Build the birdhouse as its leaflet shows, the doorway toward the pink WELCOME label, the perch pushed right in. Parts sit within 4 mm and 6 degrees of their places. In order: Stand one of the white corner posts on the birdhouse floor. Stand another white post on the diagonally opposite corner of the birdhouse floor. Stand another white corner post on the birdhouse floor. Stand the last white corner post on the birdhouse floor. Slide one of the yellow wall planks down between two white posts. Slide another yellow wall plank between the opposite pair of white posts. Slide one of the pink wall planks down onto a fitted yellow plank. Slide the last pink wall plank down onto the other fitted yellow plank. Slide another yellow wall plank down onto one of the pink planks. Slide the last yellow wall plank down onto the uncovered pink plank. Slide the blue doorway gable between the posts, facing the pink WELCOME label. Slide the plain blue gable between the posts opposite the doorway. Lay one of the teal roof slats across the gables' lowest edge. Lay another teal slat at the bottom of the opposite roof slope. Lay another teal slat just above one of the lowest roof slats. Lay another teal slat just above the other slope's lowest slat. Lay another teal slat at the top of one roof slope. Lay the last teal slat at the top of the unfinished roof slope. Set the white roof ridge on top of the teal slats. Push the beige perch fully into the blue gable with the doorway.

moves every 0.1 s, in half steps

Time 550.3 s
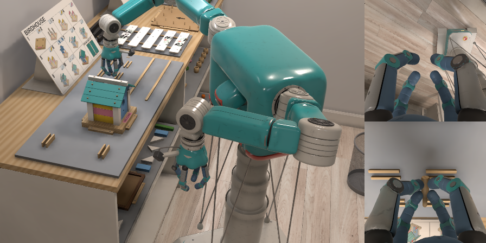C535 R436754694501600501413501450011t500488622i514500622m500513622r486500622e496671726 L513716488499600501411499545026t500519623i520500623m500480623r480500624e580660462

R492536444
R497534471
R498522490
R501508498
hold
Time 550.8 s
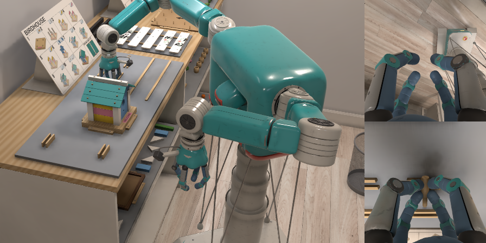C535 R435760688501600501413501450011t500488622i514500622m500513622r486500622e490674722 L513716488499600501411499545026t500519623i520500623m500480623r480500624e580660462

hold
R502498501t500504498i489501494m500489495r512501494
R502504501498498499500i489501494r512501494
R502510501499496497500i489501494r512501494
R502510501i489501493r512501493
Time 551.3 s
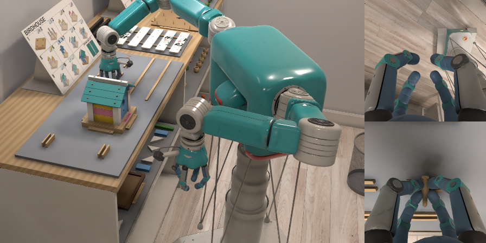C535 R435762688502600500414502448011t500488622i514500622m500513622r486500622e490675721 L513716488499600501411499545026t500519623i520500623m500480623r480500624e580660462

R502508501i489501493r512501493
Ri489501493r512501493
R502500501i489501494r512501494
Ri489501494r512501494
Ri489501494r512501493
Ri489501494r512501493
Rt500503499i491501496m500492496r509501495
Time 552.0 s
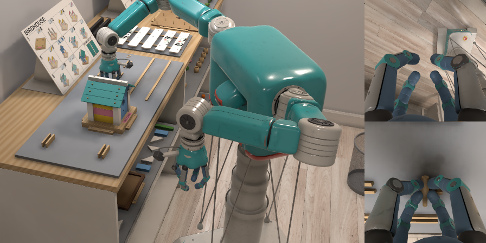C535 R435763688502600500414502448011t500488622i514500622m500513622r486500622e489676721 L513716488499600501411499545026t500519623i520500623m500480623r480500624e580660462

Rt500501500i497500499m500497499r503500499
Rt500499500i501500500m500501500r499500500
Rt500498500i503500500m500502500r498500500
Rt500496500i504500500m500504500r496500500
hold
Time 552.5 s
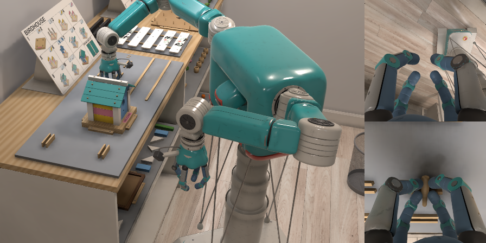C535 R435763688502600500414502448014t500487622i515500622m500514623r485500623e489676721 L513716488499600501411499545026t500519623i520500623m500480623r480500624e580660462

Rm500503500r497500500
Rm500503500
Rt500498500
Rt500497501i501500501r499500501
Ri502500501
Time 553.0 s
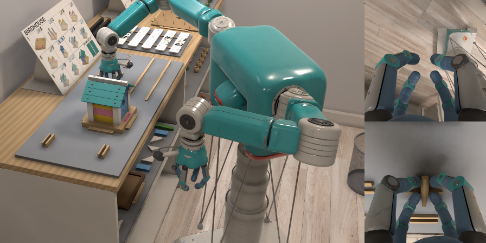C535 R435763688502600500414502448024t500481623i519500623m500519623r481500623e489676721 L513716488499600501411499545026t500519623i520500623m500480623r480500624e580660462

Rm500501501
Rr499500500
R502496501m500501500
R502486501501504503500
R502476501502510505500
R505474498503522513500
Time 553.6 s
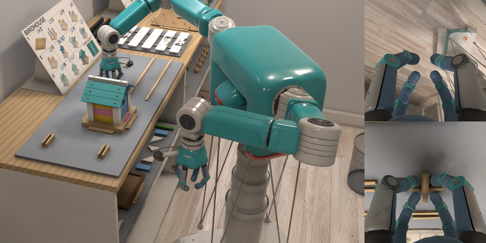C535 R436760688499600501412500453025t500481623i519500623m500520623r480500623e490675722 L513716488499600501411499545026t500519623i520500623m500480623r480500624e580660462

R508478497503534521500
R512482499502544530500
R513486497501552534500
R513488497495554536500
R513492497493554537500
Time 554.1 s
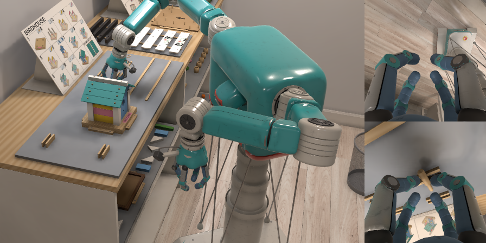C535 R437756688472596508404472494026t500481623i519500623m500520623r480500623e498672727 L513716488499600501411499545026t500519623i520500623m500480623r480500624e580660462

R513496497492548534500
R508500497491540531500
R505506498493528523500
R504512500494518512500
R503510499497508505500
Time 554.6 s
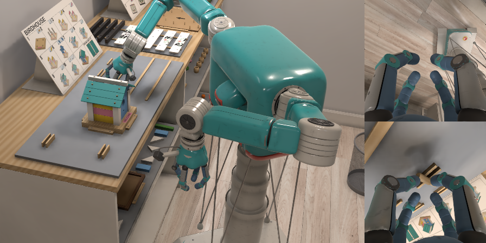C535 R439758687456589512414454522026t500481623i519500623m500520623r480500623e501673730 L513716488499600501411499545026t500519623i520500623m500480623r480500624e580660462

hold
hold
hold
Rt500488500m500492500
Rm500485493
Rt500490500m500485493
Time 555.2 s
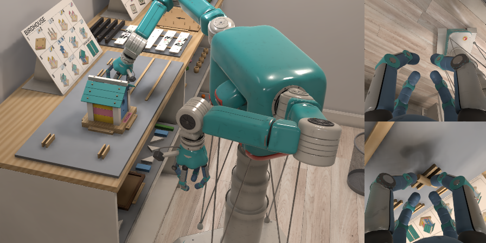C535 R439759687455589513414454522028t500472623i519500623m500514622r480500623e500673729 L513716488499600501411499545026t500519623i520500623m500480623r480500624e580660462

Rm500486492
Rm500487491
Rm500487490
Rm500488489
Rm500489489
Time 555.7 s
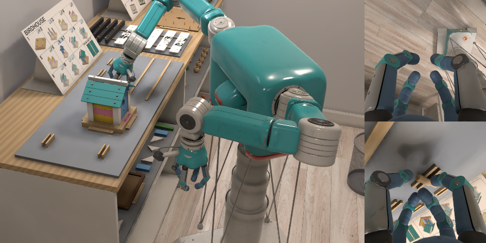C535 R439758687455589513414454522013t500469623i519500623m500495610r480500623e500673729 L513716488499600501411499545026t500519623i520500623m500480623r480500624e580660462

Rm500490488
Rm500491488
Rm500494490
Rm500497492
Rt500509500m500499494
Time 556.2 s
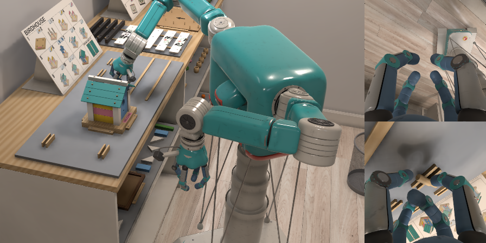C535 R439758687455589513414454522000t500469623i519500623m500482592r480500623e500673729 L513716488499600501411499545026t500519623i520500623m500480623r480500624e580660462

Rt500510503m500500494
Rt500519496m500500494
Rt500522491m500500494
Rt500524488m500500494
Rt500519489m500501494
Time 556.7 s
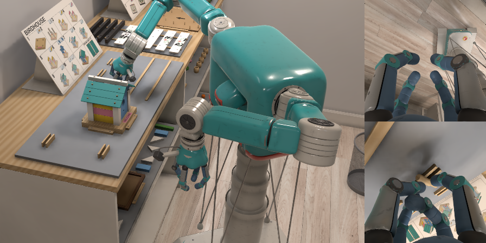C535 R439758687455589513414454522000t500495617i519500623m500482583r480500623e500673729 L513716488499600501411499545026t500519623i520500623m500480623r480500624e580660462

Rt500517490
Rt500514491
hold
hold
R502510501500504500500t500506496
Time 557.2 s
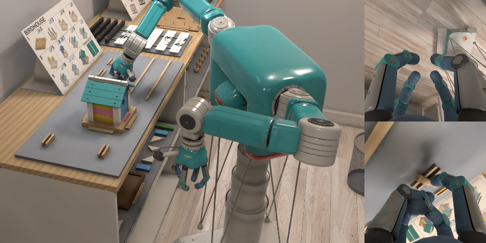C535 R439758687455589513414454522000t500508611i519500623m500484580r480500623e500673729 L513716488499600501411499545026t500519623i520500623m500480623r480500624e580660462

R504520502t500506495e487502491
R502524501500504500500
R500520500t500506494
R502514501
Rt500506494
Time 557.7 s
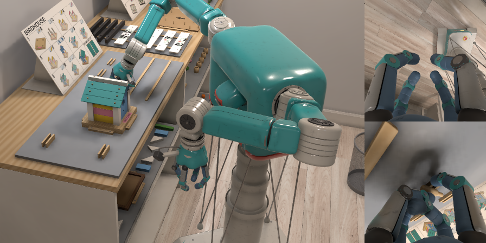C535 R439764687456589514415454524000t500509610i519500623m500485580r480500623e497675728 L513716488499600501411499545026t500519623i520500623m500480623r480500624e580660462

R502496501
R502496501
Rt500505495
hold
Ri497500500r503500500
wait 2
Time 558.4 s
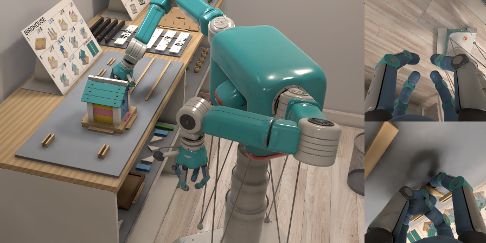C535 R439764688456589514415453524000t500511607i518500623m500485580r482500623e497675728 L513716488499600501411499545026t500519623i520500623m500480623r480500624e580660462

Ri497500500r503500500
Ri497500500r503500500
hold
Rt500502498i497500500r503500500
Ri497500500r503500500
hold
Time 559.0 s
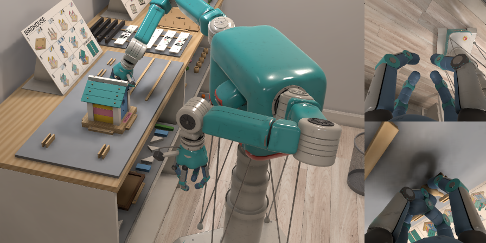C535 R439764688456589514415453524000t500511607i513500623m500485580r486500623e497675728 L513716488499600501411499545026t500519623i520500623m500480623r480500624e580660462

Rt500502498i497500500r503500500
Ri497500500r503500500
Ri497500500r503500500
Rt500502497i496500499r504500499
R502490501i495500498
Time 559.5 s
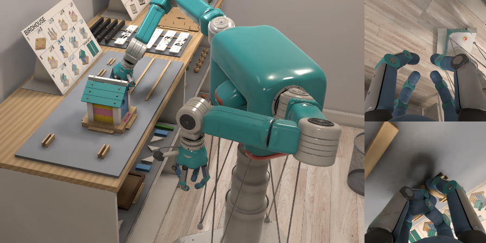C535 R439764688456589514415453524000t500511606i511500624m500485580r488500624e497675728 L513716488499600501411499545026t500519623i520500623m500480623r480500624e580660462

R502476501t500503497r505500498
R500464500t500503496
R500462500
R502470501t500503496
R502484501
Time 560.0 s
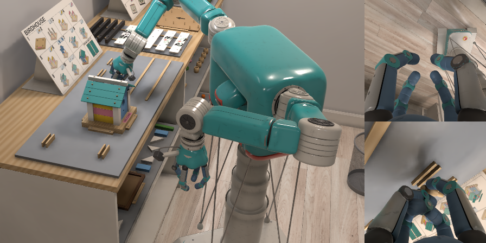C535 R439757688456588514415453524000t500512605i511500624m500484579r489500624e500672729 L513716488499600501411499545026t500519623i520500623m500480623r480500624e580660462

hold
hold
B499500500
B490500500
B476500500
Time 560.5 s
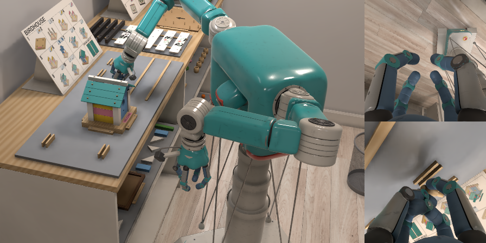C535 R441757688456589514415454524000t500512604i511500624m500485580r489500624e502672730 L515717489500600501411500545026t500519623i520500623m500480623r480500624e582660462

R508494502 B465500500
B463500500
B470500500
B484500500
hold
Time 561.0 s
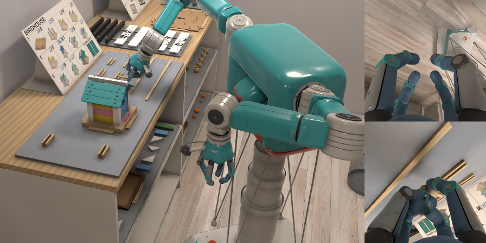C535 R455756693455588514415453524000t500512604i511500624m500484579r489500624e516672735 L529716494499600501411499545026t500519623i520500623m500480623r480500624e596660467

hold
hold
hold
hold
hold
